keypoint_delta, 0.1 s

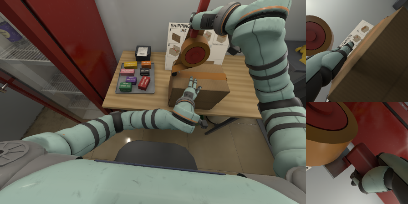R 160 150 432, 20 10 97, -97 17 18, 0, tips 26 58 82, 17 38 90, 5 29 70. L 158 400 266, 15 89 43, -31 46 -84, 25, tips 47 -87 62, 22 -120 81, 4 -129 86. Base. Camera 572, -1 86 51, 100 1 0

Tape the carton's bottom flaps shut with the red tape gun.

R446489503502491499504499499t496511488i499488490m500498498 L499500499502498504499502497t500500500i500500500m501500500 B500500500
